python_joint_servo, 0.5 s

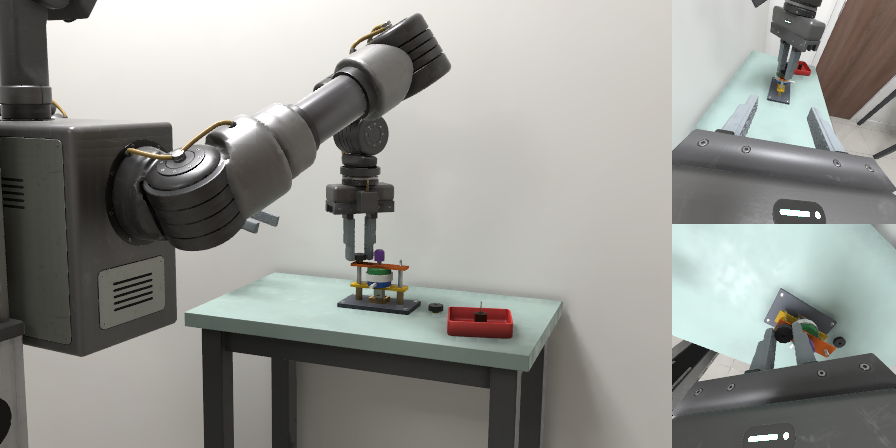R joints 121 24 -120 93 -72 27 -73, 562 -226 92, 0 0 -100, 75 -66 0, 24. L joints 105 29 -124 107 15 9 -88, 541 -37 132, 11 -96 -26, -99 -11 0, 70. Torso joints 562. Base. Camera -719 -887 379, 86 48 -16, 48 -87 1
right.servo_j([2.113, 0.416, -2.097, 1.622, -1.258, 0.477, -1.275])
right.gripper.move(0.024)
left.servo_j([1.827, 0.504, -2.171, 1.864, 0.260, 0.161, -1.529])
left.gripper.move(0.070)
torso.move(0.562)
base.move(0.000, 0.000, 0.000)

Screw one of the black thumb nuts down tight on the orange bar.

right.servo_j([2.114, 0.415, -2.100, 1.620, -1.257, 0.479, -0.085])
right.gripper.move(0.014)
left.servo_j([1.827, 0.504, -2.170, 1.863, 0.260, 0.162, -1.528])
